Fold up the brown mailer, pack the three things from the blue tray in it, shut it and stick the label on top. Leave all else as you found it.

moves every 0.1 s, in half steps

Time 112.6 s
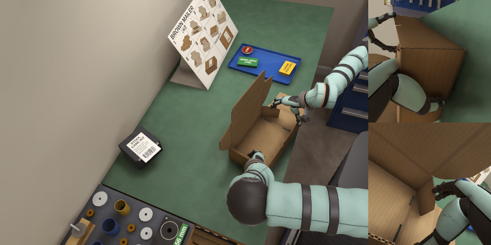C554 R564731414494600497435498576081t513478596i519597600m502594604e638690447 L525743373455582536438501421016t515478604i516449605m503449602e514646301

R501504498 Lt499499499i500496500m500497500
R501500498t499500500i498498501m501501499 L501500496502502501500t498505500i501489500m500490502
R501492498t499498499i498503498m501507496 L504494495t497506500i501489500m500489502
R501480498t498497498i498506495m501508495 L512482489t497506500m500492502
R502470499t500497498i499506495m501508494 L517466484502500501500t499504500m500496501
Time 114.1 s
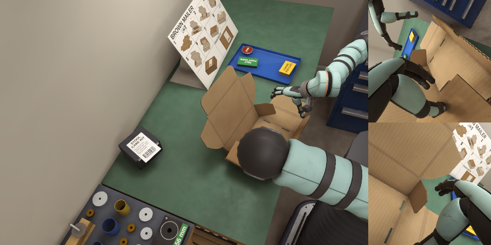C554 R564719414495600496435500576081t513475594i518604595m504604596e635686449 L535722375471595511456498410035t512485604i518437605m503437605e521618313

R503498497 L513494529478474475500e535476560
L512498530477472473500e534484555
L510502530480476476500t501499500
L511512526483480479500
L509524519490486485500t501498500
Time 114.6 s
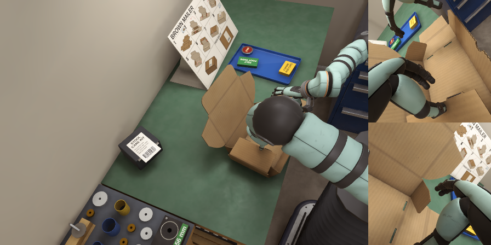C554 R564719414495600496435500576081t513475594i518604595m504604596e634686449 L538724383494599489475488404036t512485604i518437605m503437605e529615327

L506538514494492492500
L505572512
L504600509501498498500
L495500496500500500500t498508502m500499500
L496500499t498508502
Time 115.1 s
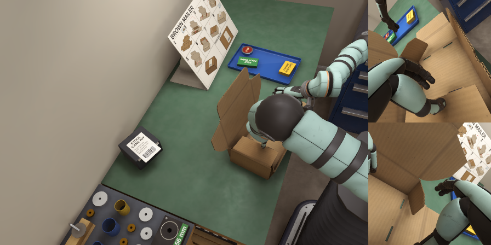C554 R564719414495600496435500576081t513475594i518604595m504604596e634686449 L539729386496599485478484404032t515481604i518437605m503437605e531620332

Lt497508502
Lt496508502
Lt495508501
hold
hold
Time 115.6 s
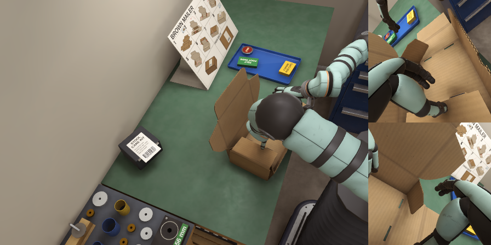C554 R564719414495600496435500576081t513475594i518604595m504604596e635686449 L540729386496599485478485404037t513486605i518437605m503436605e531620333

Lt497504500
hold
L498504493t497503500
L498498493
L496490491
L493480488t498501500
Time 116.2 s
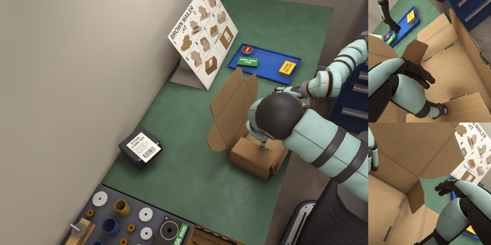C554 R564719414495600496435500576081t513475594i518604595m504604596e634686449 L539727386496599485478485404040t511489605i518437605m503436605e531618332

L492468485t499498499
L489460480t500496499
L486454475
L483450470t502497500
L485458473e486476454
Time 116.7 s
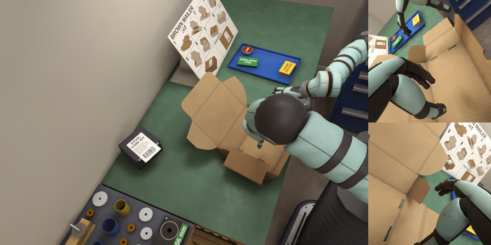C554 R564719414495600496435500576081t513475594i518604595m504604596e635686449 L536718381496599486478486404038t511486604i518437605m503436605e529610323

L492476485e487494471
Le494502492
L501498498
hold
R493500502498500499500t500496496i500504496m500505496 L508512502500498500500
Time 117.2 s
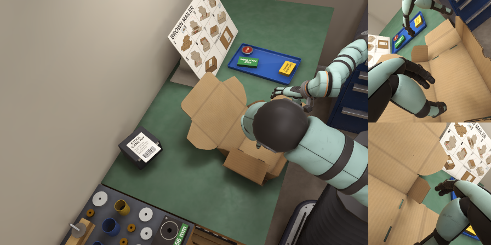C554 R564719414495600496435500576081t513475594i518604595m504604596e635686449 L534714379496599486478486404036t512485604i518437605m503436605e528608320

R473504513493498494500t500495496i500506495m500507495 L520544510502492499500
R456508523490494491500t500496496m500506495 L527572516502490499500
R449508525488494490500t500497497 L522584519502494499500
R447510525488496490500 L513588514502496501500
R447510525490496491500t500499499 L508582509
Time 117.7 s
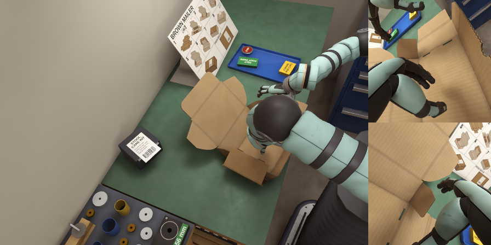C554 R552722420504599487433512573081t513469589i518609590m503611591e629683449 L539734383498599487483487402036t512485604i518437605m503436605e531622333

R457510521490494491500 L505570505
R471510513493496494500 L504548501
R487512502495498496500 L502530499
R507516491 L501520496
R514518487 L502524494
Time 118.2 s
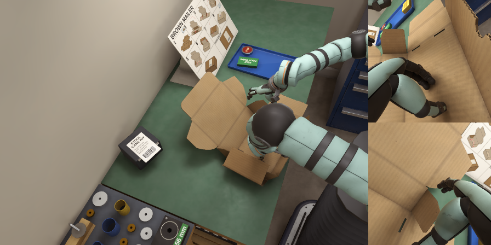C554 R547726422511598481431521570081t513469589i518609590m503611591e625683447 L540745385498599489484489402033t512485604i518439604m503439604e531633337

R508510494 L500524492i500496501
Li500495502m501496502
Li500493503m501495503
Lm501494503
Li499491503m500493503
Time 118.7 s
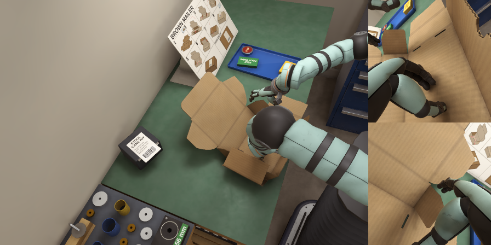C554 R548728421510598481431521570081t513469589i518609590m503611591e626684447 L540745385498599490484490402032t512485604i518441604m504440604e530633336

Li499490503m500493503
R494498498 Li499489503m500492503
hold
Li500488502m500492502
Li500487502m500492502
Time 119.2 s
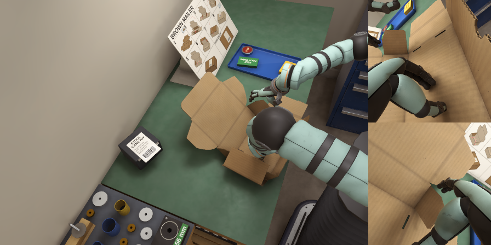C554 R547728421510598481431521570081t513469589i518609590m503611591e626684447 L540744385498600490484490402033t512485604i517440605m503438605e530633336

Li500487501m500492502
Li500486501m500491502
R501502498501498498500 L500524494i500485501
R503504497503498497500 L500522494
R505506495503498497500 L500520494i501485501
R508506494503498497500 L500518494i501484501
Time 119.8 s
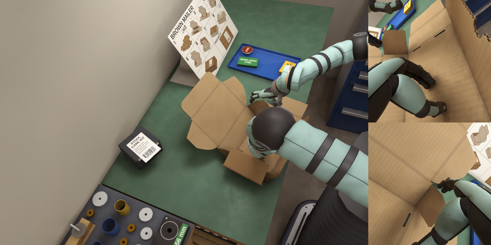C554 R548728420512598483431521569081t513469589i518609590m503611591e625685446 L540744384498600490484490402034t512485604i517439605m504437605e530633336

R511504491 Lm500492502
R513500489502498499500
R520496487m500499500 Li501485500
R524494482 Li501484500
R526496480498498499500 Lm499494501
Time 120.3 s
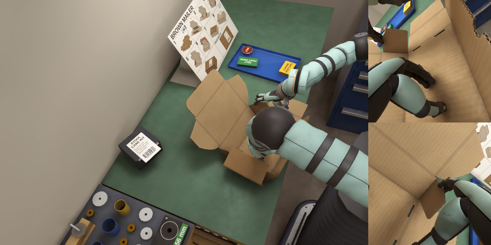C554 R553729417513598485430520569081t513469589i518611589m503611590e627685447 L540744384498599490484490402036t512485604i518437605m504435605e530633336

R528498481
R526502480 Lm499495502
R524506482i499497503
R523510486500498500500i499496504m501499501
R520512487i499494504 Li501484500m499496502
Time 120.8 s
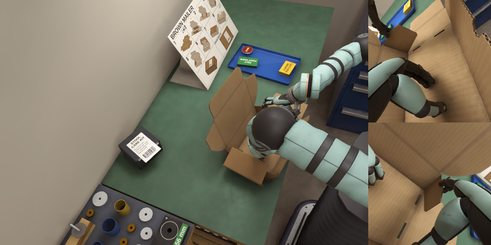C554 R560729412512598486429518568081t513469589i518614587m503611590e631687447 L540744384498599490484490402036t512485604i518437605m504435605e530633336

R513510491i499493505
Ri499492506
R500506500i499492506
Ri498491506 Lm499497502
Ri498490506
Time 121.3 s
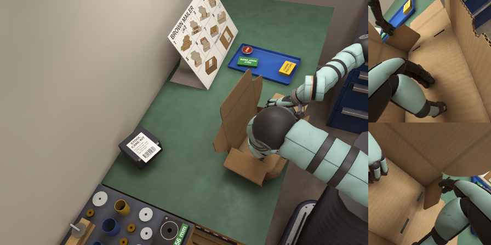C554 R562729410511598487428517568081t513469589i518613587m503610591e632688447 L540744384498599490484490402036t512485604i517437605m503435605e530633336

Ri498490507
Lm499498502
Ri499491506
Li502483500
Ri500492505
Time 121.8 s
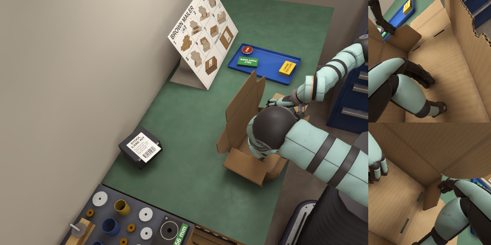C554 R562729410511599487428517568081t513469589i517609590m503610591e632688447 L540744384498599490484490402036t512485604i517437605m503435605e530633336

Lm500499502
Rm501500499 Lt500502500i502482500m500497502
R502510501i501494504 L499504496498500499500t500508500i502476498m499490502
R504512499497500495500i501495504m501501499 L498488493502500499500t500513500i502469496m499482501
R507514498i502495504 L499468496t500516500i501471492m500476499
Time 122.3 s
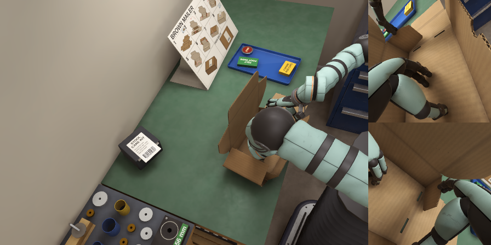C554 R562730410510599487428516568081t513469589i516609590m504610590e633688447 L539743383498600492484492402058t512491605i519414604m503427607e529632335

R508516494 L501450496500498500500i499498500m500485498
L504450493504492495500i498511504m501498499
R503508497i501498501m501499501 L508460488507484490500i498515505m501504500
Ri500504497m500499501 L513468483512474487500m500505500
Ri500505496m499499501 L517476478515470483500
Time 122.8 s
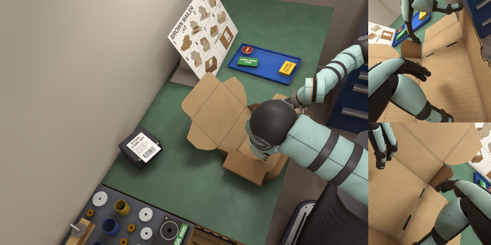C554 R563732410513598486429519568081t513469589i518606593m504611590e633689447 L541733382505600498496498400073t512503604i518417605m504417606e529622331

L517480478516470482500i500501500
Ri500502499 L516482480513470483500
L514486481513472483500
L514486481513474483500
L516486480513472483500
